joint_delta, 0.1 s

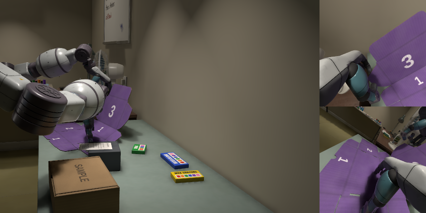R joints 72 51 -59 103 78 -55 -25, 682 -162 19, 1 1 -100, 43 90 2, 81, tips 22 -13 151, 22 122 154, 8 55 93. L joints 87 21 -51 84 39 -88 37, 862 41 161, -14 2 -99, -98 12 14, 26, tips 24 -24 133, 25 -86 133, 8 -54 93. Torso joints 446. Base. Camera 11 -1364 416, 67 72 -18, 74 -67 4

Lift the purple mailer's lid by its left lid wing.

R490495495487496513489485t499507501i500491502m500500500 L481538510611496463541501t500500500i499499500m500500500 T498 B500500500
